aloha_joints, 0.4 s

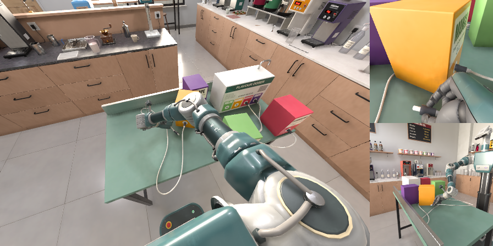R joints 73 7 -119 55 -125 89 11, 646 -134 39, 57 -21 -80, -40 -92 -4, 4, tips 15 33 124, 16 59 125, 6 45 62, -10 43 56, -22 42 51. Torso joints 836. Base. Camera 123 -32 690, 56 -24 -80, -40 -92 0
[1.281, 0.115, -2.070, 0.962, -2.179, 1.558, 0.191, 0.04, 0.015, 0.033, 0.124, 0.016, 0.059, 0.125, 0.006, 0.045, 0.062, -0.010, 0.043, 0.056, -0.022, 0.042, 0.051, 0.836, 0.000, 0.000, 0.000]

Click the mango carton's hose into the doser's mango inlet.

[1.295, 0.144, -2.031, 1.115, -2.119, 1.717, 0.373, 0.00, 0.016, 0.047, 0.120, 0.018, 0.046, 0.121, 0.006, 0.044, 0.063, -0.010, 0.044, 0.056, -0.021, 0.042, 0.051, 0.836, 0.000, 0.000, 0.000]
